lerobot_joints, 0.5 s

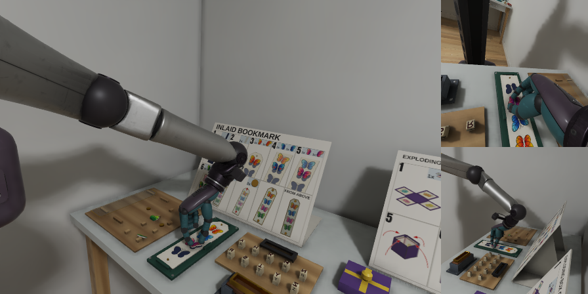R joints -7 109 -73 47 -90 -105 18, 505 -115 31, -21 -13 -97, -56 83 1, 4, tips 15 34 124, 15 62 126, 7 44 67, -10 41 59, -22 41 54. Torso joints 871. Base. Camera -6 -306 423, 93 25 -26, 27 -96 4
{"j1.pos": -7.3, "j2.pos": 108.7, "j3.pos": -73.3, "j4.pos": 46.7, "j5.pos": -90.3, "j6.pos": -104.8, "j7.pos": 18.2, "grip.pos": 4, "thumb_x.pos": 14.7, "thumb_y.pos": 34.2, "thumb_z.pos": 124.4, "index_x.pos": 15.5, "index_y.pos": 62.0, "index_z.pos": 125.5, "middle_x.pos": 6.7, "middle_y.pos": 44.2, "middle_z.pos": 66.8, "ring_x.pos": -9.6, "ring_y.pos": 41.0, "ring_z.pos": 59.2, "little_x.pos": -21.7, "little_y.pos": 40.8, "little_z.pos": 54.0, "t1.pos": 871.5, "forward.pos": 0.0, "left.pos": 0.0, "turn_left.pos": 0.0}

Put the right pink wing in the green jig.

{"j1.pos": -6.6, "j2.pos": 109.2, "j3.pos": -73.1, "j4.pos": 44.8, "j5.pos": -90.2, "j6.pos": -104.6, "j7.pos": 20.1, "grip.pos": 0, "thumb_x.pos": 15.1, "thumb_y.pos": 39.5, "thumb_z.pos": 122.9, "index_x.pos": 16.1, "index_y.pos": 57.4, "index_z.pos": 124.3, "middle_x.pos": 6.7, "middle_y.pos": 44.1, "middle_z.pos": 66.6, "ring_x.pos": -9.6, "ring_y.pos": 42.0, "ring_z.pos": 59.2, "little_x.pos": -21.2, "little_y.pos": 39.9, "little_z.pos": 54.8, "t1.pos": 871.5, "forward.pos": -0.1, "left.pos": 0.3, "turn_left.pos": 0.0}
